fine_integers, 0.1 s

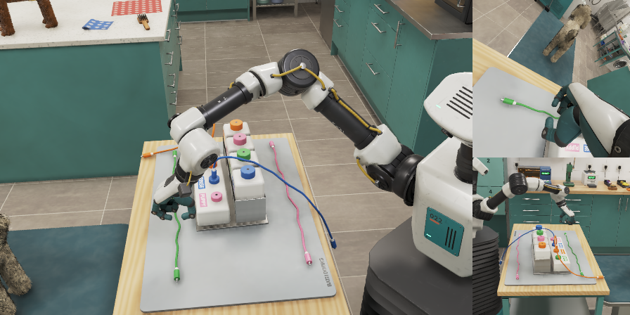R 522 -458 969, -16 8 -98, 66 -73 -17, 13, tips 17 27 106, 17 67 108, 7 44 74, -10 40 66, -21 39 59. Base. Camera 928 319 1741, -50 -66 -57, -78 62 -3
52228,-45798,96922,-27952,-10922,1861,1296,1713,2748,10601,1723,6702,10757,665,4385,7380,-975,4030,6598,-2089,3933,5950,0,0,0

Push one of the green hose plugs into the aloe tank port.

54428,-43630,95962,-27445,-12419,-185,1313,1719,2743,10602,1701,6698,10717,665,4384,7309,-982,4026,6606,-2130,3935,5885,25,6,-1
